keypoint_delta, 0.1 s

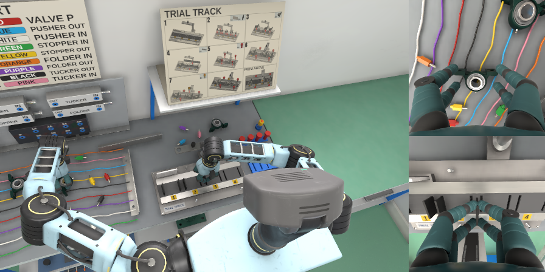R 161 1037 460, 1 100 0, 95 -1 31, 0, tips 19 -5 130, 19 8 130, -19 7 130, -19 -6 130. L -387 1053 410, -16 98 -13, -64 0 77, 64, tips 19 40 131, 19 -40 131, -19 -40 131, -19 40 131. Base. Camera 1107, 13 84 52, 99 -15 0

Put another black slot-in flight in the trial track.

R495504497498500501498500501t500525484i500464472m500463470r500536471 L501500500496499503502499497t500500500i500500500m500500500r500501500 B500500500
